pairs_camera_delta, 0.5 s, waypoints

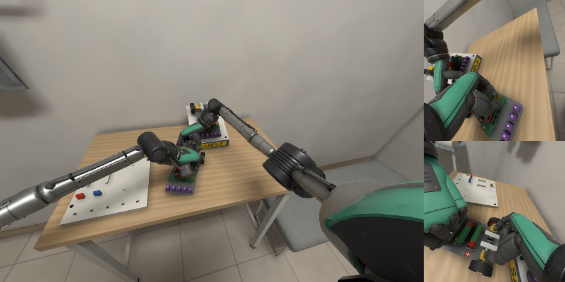R -100 47 643, -8 94 33, -99 -10 7, 36, tips 16 11 124, 16 82 126, 6 43 75, -10 40 66, -21 39 59. L -75 124 551, -4 77 63, -66 46 -60, 2, tips 16 -36 124, 15 -62 125, 7 -44 64, -10 -41 57, -21 -40 52. Base. Head -24 34. Camera 1346, 4 -78 -63

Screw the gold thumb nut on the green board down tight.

R: position x=+0 y=+7 z=+6 rotation rx=-0.2 ry=-0.3 rz=+0.3 grip=-2 thumb thumb_x=-4 thumb_y=+2 thumb_z=+0 index index_x=-1 index_y=+1 index_z=+0 middle middle_x=+0 middle_y=+0 middle_z=+0 ring ring_x=+0 ring_y=+1 ring_z=+0 little little_x=+0 little_y=+0 little_z=+0 | L: position x=+0 y=+0 z=+2 rotation rx=-0.2 ry=+5.4 rz=+3.7 grip=+5 thumb thumb_x=+0 thumb_y=+4 thumb_z=+0 index index_x=+0 index_y=-4 index_z=+0 middle middle_x=+0 middle_y=+0 middle_z=+1 ring ring_x=+0 ring_y=+0 ring_z=+1 little little_x=+0 little_y=+0 little_z=+1 | base forward=+0 left=+0 turn_left=+0.0 | head pan=+0.1 tilt=+0.0
